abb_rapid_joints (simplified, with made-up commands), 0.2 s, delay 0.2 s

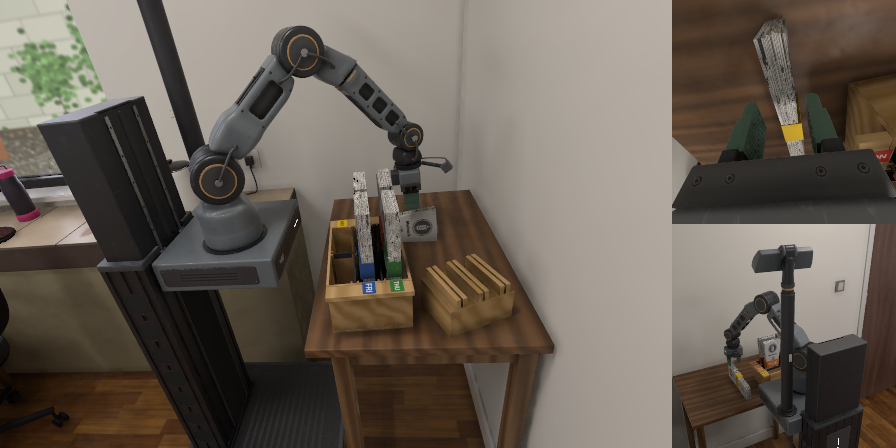R joints -26 40 99 -2 38 -153, 498 209 132, 6 0 -100, 2 -100 0, 44. Torso joints 569. Base. Camera 437 -743 606, -15 86 -49, 99 10 -12
MoveAbsJ [-26.0,39.8,99.3,-2.1,38.0,-153.3], v10, fine, tool0;
g_MoveTo 44.4;
Set_torso [568.6];
Set_base [0.0,0.0,0.0];

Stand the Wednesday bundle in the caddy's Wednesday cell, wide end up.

MoveAbsJ [-26.2,46.9,98.2,-2.4,32.0,-153.3], v200, fine, tool0;
g_MoveTo 34.4;
